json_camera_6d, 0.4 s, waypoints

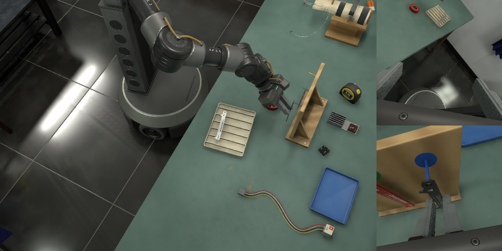R 348 -57 1268, 64 62 44, -48 78 -40, 13. L 183 -728 1427, -13 99 8, -95 -9 -31, 110. Base. Camera 1223, -6 -49 -87
{"right": {"position": [0.348, -0.057, 1.268], "rotation": [0.598, -0.046, -0.801, -0.479, 0.781, -0.402], "gripper": 0.013}, "left": {"position": [0.183, -0.728, 1.427], "rotation": [0.298, 0.119, -0.947, -0.946, -0.093, -0.309], "gripper": 0.110}, "base": [0.000, 0.000, 0.000]}

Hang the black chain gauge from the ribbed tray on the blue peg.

{"right": {"position": [0.360, -0.050, 1.265], "rotation": [0.602, -0.042, -0.797, -0.478, 0.780, -0.403], "gripper": 0.000}, "left": {"position": [0.182, -0.728, 1.427], "rotation": [0.298, 0.119, -0.947, -0.946, -0.093, -0.309], "gripper": 0.110}, "base": [0.000, 0.000, 0.000]}
